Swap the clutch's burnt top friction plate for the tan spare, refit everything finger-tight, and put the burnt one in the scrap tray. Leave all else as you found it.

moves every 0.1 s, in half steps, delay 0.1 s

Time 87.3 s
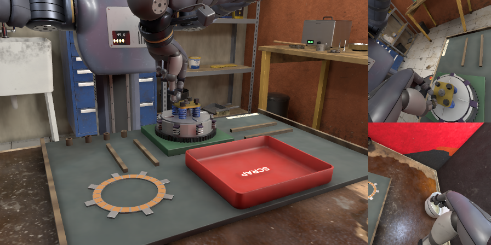C519 R416496376500600500501500400096t515488623i521606624m504606625r487607622l472604602e348486420 L498543419499600500467500406001t515465625i516441626m506457574r490459567l479461560e543481447

L502502499499500498500t501490497i501507497l501500497
Lt502488496i502509497m500500497r500500497
Lt502488496i502510497m500500497r500500497l501500497e506518500
Lt502490497i501508497m500500497r500500497e510534498
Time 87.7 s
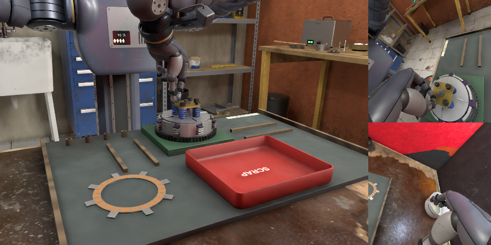C519 R416496376500600500501500400096t515488623i521606624m504606625r487607622l472604602e348486420 L498544419500600500466500406000t515464624i516443625m506456571r490459564l479461557e542481447

L502502499500478500500t501493498i500505498m500500497r500500497l500500498
L502502499500434500500t502491498i501506498m500500497r500500497l500500498
L500502500498402501500t502490497i501508497m500500497l500499498
L500502500498392501500t503488497i502510497m500500497r500499497l500499498
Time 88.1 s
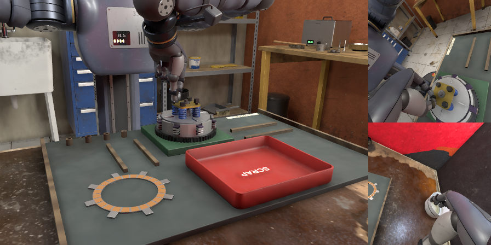C519 R416496376500600500501500400096t515488623i521606624m504606625r487607622l472604602e348487420 L498544419501600500488500401000t514464624i516443625m506456568r490460560l479461554e546487448

L500502500501390502500t503487496i501511496m500500497l500499498e570508544
L500500500501390502500t503486496i502513496m500500497
L500502500500390500500m500499498r499499498l500499499e575492561
L500502500499388503500m500499498l500499499
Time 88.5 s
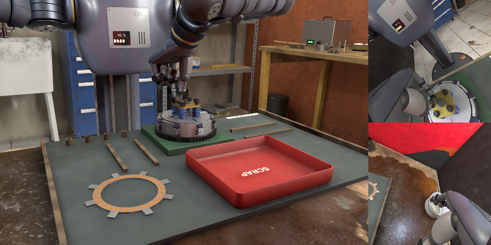C519 R417496376500600500501500400096t515488623i521606624m504606625r487607622l472604602e348487420 L498544419501600500564499424000t515463624i516443625m506456564r490459557l479460552e561489457

L500502500499388503500i502513495e566478573
L500502500499390503500
L500502500498396501500e538450565
L500502500499410503500
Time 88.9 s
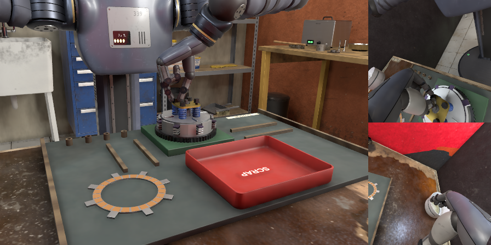C519 R417496376500600500501500400096t515488623i521606624m504606625r487607622l472604602e348487420 L498544419501600500600499496000t514463624i516443625m506455563r490458556l478459551e574484472

L499502498499420503500e501428536
L499502498500430500500
L500502500500440500500t504486495r500499500
L500502500500448500500
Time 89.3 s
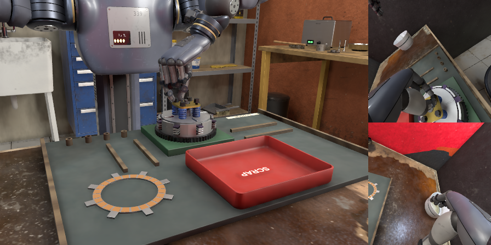C519 R417496376500600500501500400096t515488623i521606624m504606625r487607622l472604602e348486420 L498544419500600500586500551000t515463624i516443625m506455563r490458556l478459551e575468480

L500502500500450500500e470448501
L500502500500448500500e492492497
L500502500500440500500e510530488
L500502500500432500500e514554475
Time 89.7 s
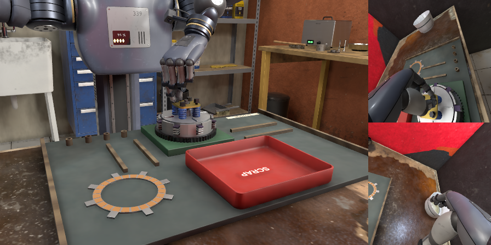C519 R416496376500600500501500400096t515488623i521606624m504606625r487607622l472604602e348487420 L498544419500600501556499583000t515463624i516444625m506455563r490457556l478459551e570458481

L499500498500422500500e498544462
L499500498500408500500
L499502498499396498500e435488431
L499502498499390498500
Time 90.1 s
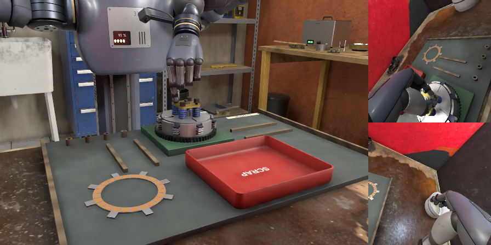C519 R417496376500600500501500400096t515488623i521606624m504606625r487607622l472604602e348487420 L498544419499600501509499600000t516463624i516443625m506455563r490457556l478459551e569466473

L499500498499390498500e409488430
L502500499502390499500
L502500499502388499500e420502447
L500502500501388497500e423498456
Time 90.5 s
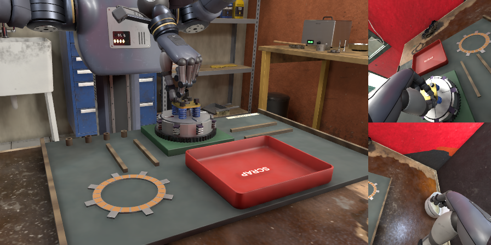C519 R416496376500600500501500400096t515488623i521606624m504606625r487607622l472604602e348487420 L498544419499600500434500575000t515464624i516444625m506455562r490457556l478459551e551464459

L500502500501390497500
L502500499502390499500e446502476
L502500499503410501500t502490497i501508498e443472492
L500498500502490499500t501497499i501502499e467460508
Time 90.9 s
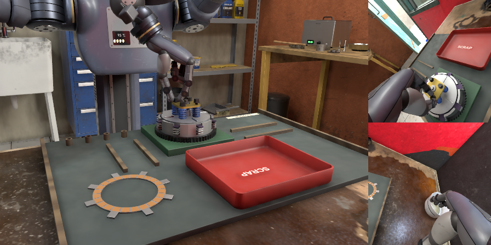C519 R416496376500600500501500400096t515488623i521606624m504606625r487607622l472604602e348487420 L498544419500600499400499491000t515464624i516444625m506455562r490457556l478459551e537464451

L500498500502570499500t501501500i500499500
L502496499503604501500t501503500i500498499e535472530
L502496499500610500500t500503500i500497500
L500496500500610500500
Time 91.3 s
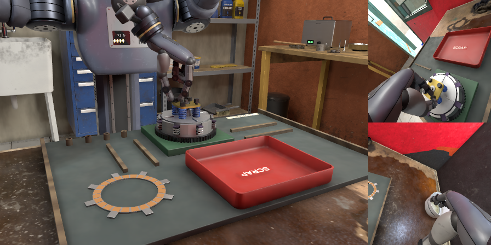C519 R416496376500600500501500400096t515488623i521606624m504606625r487607622l472604602e348486420 L498543419499600500402499521002t516466625i516442625m506455562r490457556l478459551e536457455

L498496501500608500500i499499500e574490549
L500496500500608500500
L500498500500608500500i499499500m500501505r500501502l500500503e590512562
L500500500500608500500m500501504r500502506l500501503
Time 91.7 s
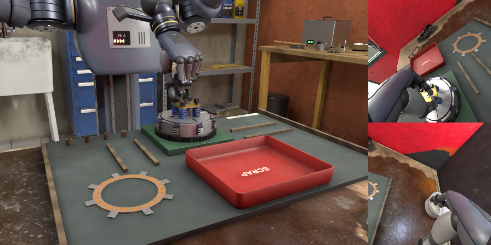C519 R416496376500600500501500400096t515488623i521606624m504606625r487607622l472604602e348487420 L498542419500600501450500587005t516468624i516441625m506455562r490457556l478459551e552455465

L500500500500604500500i500498501m500501508r500501504l501502506e577522563
L500500500501588502500m500500505l500501504e552510551
L500498500501572502500r500500502l500500503e525492538
L502500499501564502500m500500502l500500502
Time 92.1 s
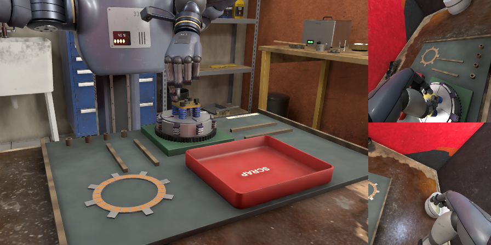C519 R417496376500600500501500400096t515488623i521606624m504606625r487607622l472604602e348487420 L498542419501600501524499597005t516468624i516438626m507457570r490459561l478460556e567458478

L501500497498560501500m500500502r500500502
L501500497498556501500m500500502r500500502e524530506
L499500498500552500500m500500502r500500502l501500501e538566498
L502500499500552500500m500500502r500500502e544592496
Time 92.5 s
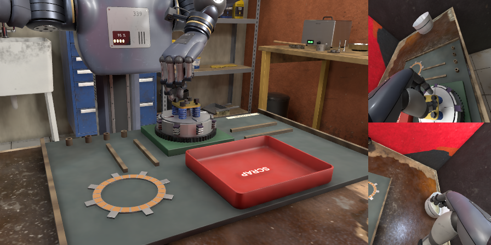C519 R416496376500600500501500400096t515488623i521606624m504606625r487607622l472604602e348487420 L498542419500600500565500576005t516468624i516438626m507456572r490459563l478460558e571460481

L501500502500562500500e539610490
L501500502500576500500r500501501l500501501e523622476
L500500500500586500500r500501501e500614461
L500502500500596500500
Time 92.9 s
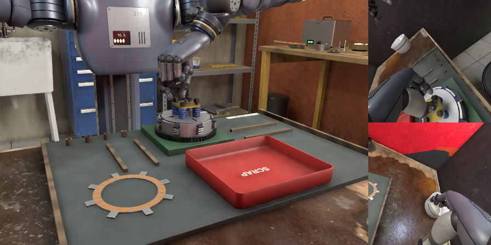C519 R417496376500600500501500400096t515488623i521606624m504606625r487607622l472604602e348487420 L498542419501600500592499538005t516468624i516438626m507457574r490459565l479461559e579483479

L500502500500604500500
L500500500500608500500
L500500500499610498500e432508428
L500502500499610498500e428488433
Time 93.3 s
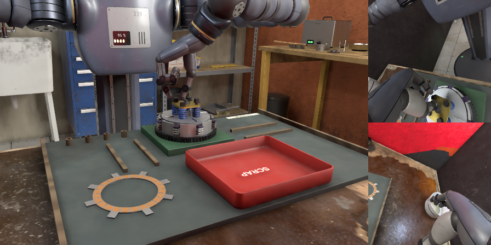C519 R417496376500600500501500400096t515488623i521606624m504606625r487607622l472604602e348487420 L498542419500600500593500463005t516468624i516438626m507456574r490460566l478461560e571496466

L500504500499610498500t499501500
L500504500499610498500e424482446
L500504500499610496500t499496500i500505500e426446458
L502502499499610496500t500495500i500506500e428426468
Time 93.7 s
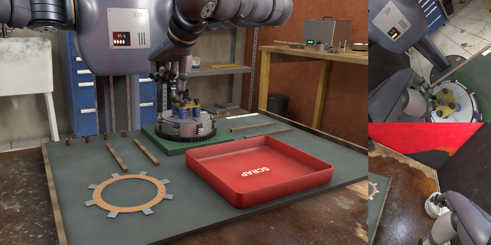C519 R417496376500600500501500400096t515488623i521606624m504606625r487607622l472604602e348487420 L498543419499600500535501406005t515468624i516438626m507456574r490460566l478461560e555494452

L502502499499602498500i500506500e436432477
L503502501499564498500t500499500i500503499
Lt500494498i501508497m500500499r500500499l501499499
Lt501489496i502512495m500500497r500500497l501500497
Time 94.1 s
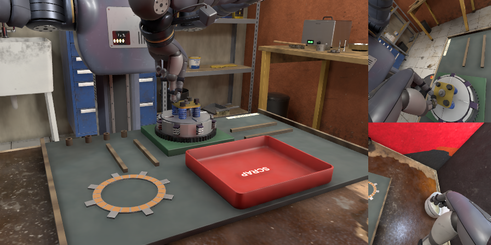C519 R416496376500600500501500400096t515488623i521606624m504606625r487607622l472604602e348487420 L498543419500600500470500405001t515465625i516442626m507456574r490460566l478461560e543482447

L502502499500500500500t502485495i503514495
Li502513495m500500497r500500497l501500497
Li502513495m500500497r500500497l501500497
L502500499t502486495m500500497e504510500
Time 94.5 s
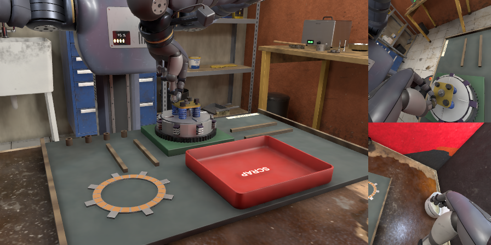C519 R416496376500600500501500400096t515488623i521606624m504606625r487607622l472604602e348487420 L498544419500600500466500406000t515464624i517444625m507456571r490460563l479461557e543482447

Lm500500497r500500497l500500498e505528496
L500500500500496500500m500500497r500499497l500500498e507532497
L500500500500462500500e519524506
L500500500498420501500t503486495m500500497r500499498l500499498
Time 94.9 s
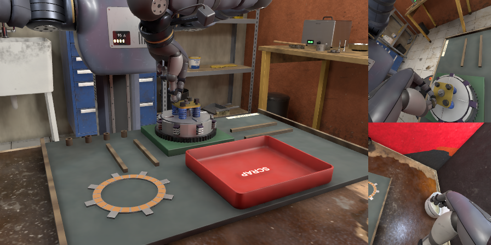C519 R417496376500600500501500400096t515488623i521606624m504606625r487607622l472604602e348486420 L498544419500600500467500405000t514464624i516444625m507456567r490460559l479461554e544486447

L500500500498396501500e552514525
L500500500500392500500e564506538
L500500500501390502500m500499498r499499499l500499499
L500500500499390503500e575494557
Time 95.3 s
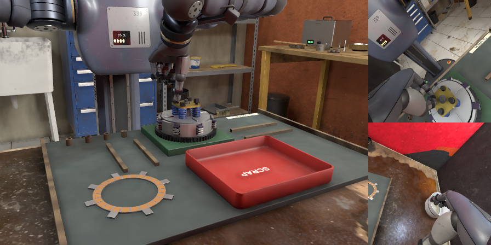C519 R417496376500600500501500400096t515488623i521606624m504606625r487607622l472604602e348487420 L498544419501600500536499407000t514464624i516444625m507456565r490459557l479460552e554489452

L502500499498390501500
L502500499500390500500r500499499l500499499e569484570
L500500500499392503500
L500500500498392501500e548460570
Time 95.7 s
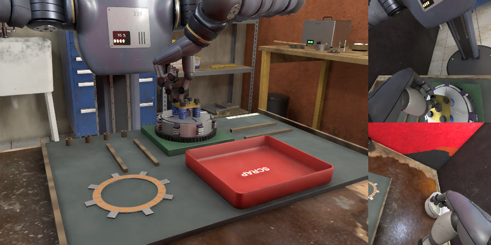C519 R417496376500600500501500400096t515488623i521606624m504606625r487607622l472604602e348487420 L498544419501600500589499455000t514463624i516444625m507455563r490458557l478459552e570487466

L500500500498402501500
L500500500498416501500e513438544
L500500500498424501500
L500500500500434500500e479416519
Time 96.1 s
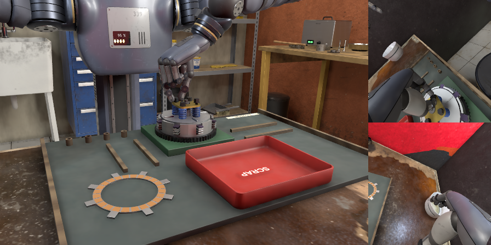C519 R417496376500600500501500400096t515488623i521606624m504606625r487607622l472604602e348487420 L498544419501600500595499530000t515463624i516444625m507455563r490458556l478458551e577477478

L500500500500444500500
L500500500500446500500e469440503
L500500500500448500500e487478499
L500502500500442500500e505518492
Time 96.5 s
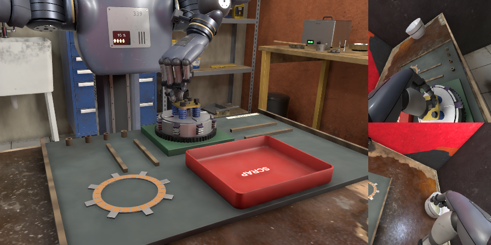C519 R416496376500600500501500400096t515488623i521606624m504606625r487607622l472604602e348487420 L498543419501600500567499574000t515464624i516444625m507455563r490458556l478458551e571461481

L500502500500430500500e511546479
L502500499501422502500e502548467
L502500499500412500500
L500500500500398500500
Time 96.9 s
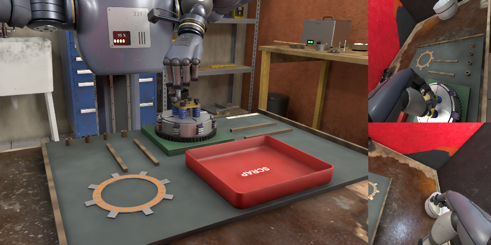C519 R417496376500600500501500400096t515488623i521606624m504606625r487607622l472604602e348487420 L498543419500600501523499597000t515463624i516444625m507455563r490458556l478458551e572467477

L499500498500392500500e418484426
L499500498500390500500
L500500500500390500500e413494435
L502500499502390499500e415494445
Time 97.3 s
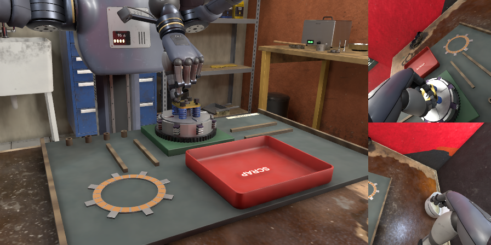C519 R416496376500600500501500400096t515488623i521606624m504606625r487607622l472604602e348487420 L498543419499600500447500585000t515464624i516444625m507455563r490458556l478458551e558466462

L500500500502390499500e421496455
L500500500500390500500
L500500500502390499500e441498475
L500500500503396501500t503488496i502511496r500499500e432466490
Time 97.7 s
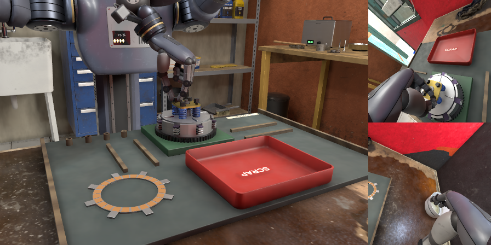C519 R416496376500600500501500400096t515488623i521606624m504606625r487607622l472604602e348486420 L498543419500600499402500518000t514464624i516444625m507455563r490458556l478458551e542466452

L500498500500462500500t501495499i501504499e456454508
L501498497501550502500t500501500i500499500r500501500
L502496499501598502500t500502500i500498500r500501500e530470527
L502496499501608502500t500503500i500497500
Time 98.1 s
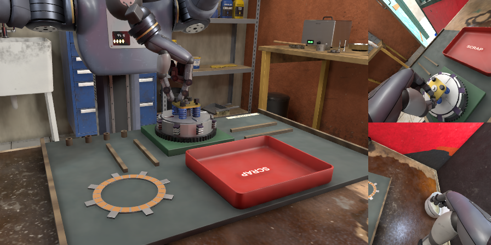C519 R416496376500600500501500400096t515488623i521606624m504606625r487607622l472604602e348487420 L498543419500600500400500495001t515465624i516443626m507455563r490457556l478458551e534459453

L500496500500608500500e558478540
L499496498500608500500
L500496500500608500500e583498554
L501498502501608502500i499499500m500502503r500500503l500501504
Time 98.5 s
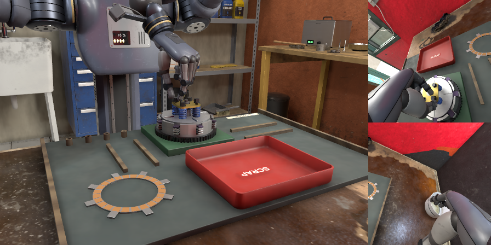C519 R416496376500600500501500400096t515488623i521606624m504606625r487607622l472604602e348487420 L498542418500600500429500570005t515468624i516440626m507455563r490458556l478458551e546455461

L500498500501608502500i499498500m500502505r500501503l500501503e591518566
L500500500500608500500m500501508r500501507l501502506
L500500500498594501500l500500503e560516556
L500500500501576502500m499500504l500500503e531496542
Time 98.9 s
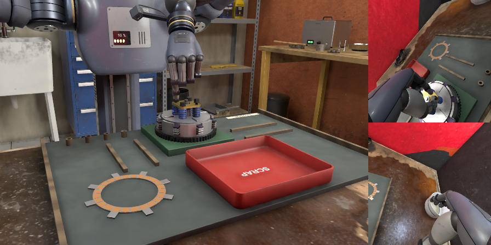C519 R417496376500600500501500400096t515488623i521606624m504606625r487607622l472604602e348487420 L498542419501600501504499600005t515468624i515439626m507457568r490459560l478460554e565458474

L501500497501568502500m499500502r500500502l500500502e513488527
L501500497501562502500m500500502r500500502
L501498497500556500500m500500502r500500502e523528509
L499498498498554501500l501500501e541568501
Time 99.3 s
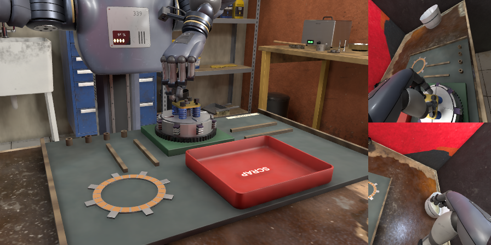C519 R416496376500600500501500400096t515488623i521606624m504606625r487607622l472604602e348486420 L498542419500600501555499584005t515468624i515438626m506457572r490459564l478460558e569457481

L502500499498554501500e547590499
L503502501500560500500m500499501e537604490
L501502502500572500500r500501501l500501501e524618478
L500500500500582500500e507616467
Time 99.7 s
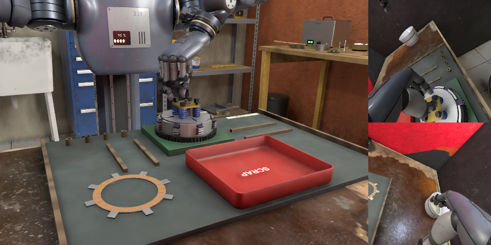C519 R417496376500600500501500400096t515488623i521606624m504606625r487607622l472604602e348487420 L498542419500600500584500554005t515468624i515438626m506457574r490459565l479460559e578475480

L500500500500594500500
L500502500500604500500
L498500501500608500500
L498500501499610498500
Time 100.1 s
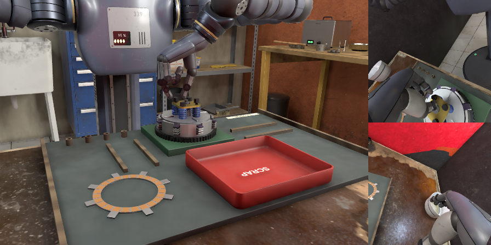C519 R417496376500600500501500400096t515488623i521606624m504606625r487607622l472604602e348487420 L498542419500600500599500487005t515468624i515438626m506456574r490460566l478461560e575494470

L500502500499610498500e426494430
L500504500499610498500e425484437
L500504500499610498500e423482444
L500504500499610496500t500498500i500503500e425458454
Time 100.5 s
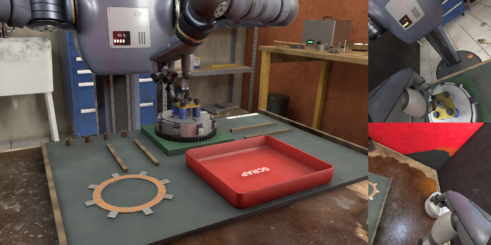C519 R417496376500600500501500400096t515488623i521606624m504606625r487607622l472604602e348486420 L498542419499600500557501418005t515468624i515438626m506456574r490460566l478461560e560495456

L502504499499610496500t501496500i501506500e426434464
L502502499499606496500e433424476
L503502501499572498500t500496500i500505500
L502500499499528498500t500498499i501504498
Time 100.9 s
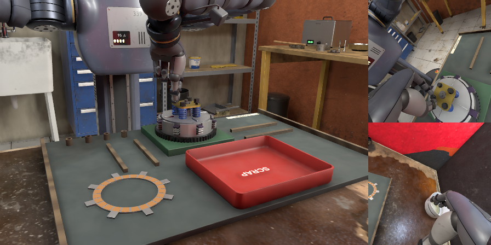C519 R416496376500600500501500400096t515488623i521606624m504606625r487607622l472604602e348487420 L498543419500600500479500402002t515465624i516441626m506456574r490460566l478461560e544484448

L504502499500506500500t500493498i501509497m500500498r500499498l501499498
Lt501488495i502514494m500500497r500500497
Lt502487496l501500497
L500500500499496498500t502486496i502514495m500500497r500500497l501500497e498494501
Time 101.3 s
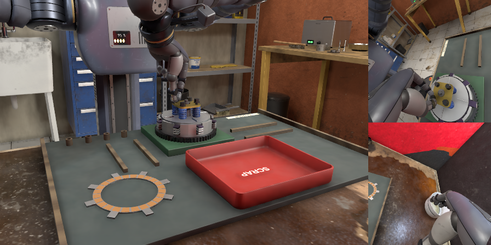C519 R417496376500600500501500400096t515488623i521606624m504606625r487607622l472604602e348487420 L498543419500600500466500406000t514464624i516444625m506456573r490460565l479460558e543483447

L500500500500462500500t502487496m500500497r500500497e511494507
L500498500498418501500m500500497r500500497l500500498
L502500499498396501500m500500497r500500497l500500498e555508526
L500500500500392500500
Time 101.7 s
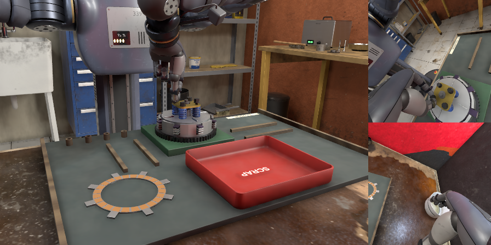C519 R416496376500600500501500400096t515488623i521606624m504606625r487607622l472604602e348487420 L498543419500600500486500401000t515463624i516444626m506456570r490460562l479460555e546482449

L500500500501390502500m500500497r500499497l500499498e568496545
L500500500499390503500
L500500500498392501500e574486566
L500500500498392501500m500500497r499499498l500499498
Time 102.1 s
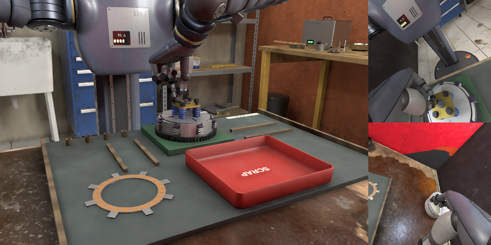C519 R416496376500600500501500400096t515488623i521606624m504606625r487607622l472604602e348487420 L498543419501600500571499430000t514463624i516444626m507456566r490459558l479460553e561482459

L500500500498390501500e554466569
L500500500498390501500e540446571
L502500499499398503500m500499498r500498499l500499499e518430559
L499500498499406503500
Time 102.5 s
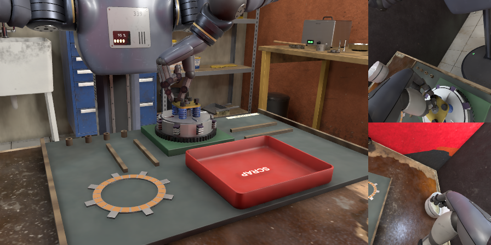C519 R417496376500600500501500400096t515488623i521606624m504606625r487607622l472604602e348487420 L498543419501600500600499495000t515463624i516444626m507456564r490459557l478459551e573474473

L499500498500422500500
L500500500500454500500
L500500500498476501500
L500500500500484500500e467458502
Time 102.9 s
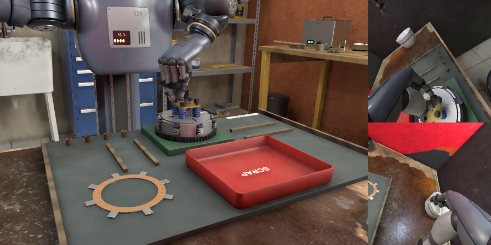C519 R416496376500600500501500400096t515488623i521606624m504606625r487607622l472604602e348486420 L498543419500600501582499557000t515464624i516444625m507455562r490457556l478458550e568456480

L500500500500486500500
L500500500500484500500
L500500500500484500500t503486495
L500500500500484500500
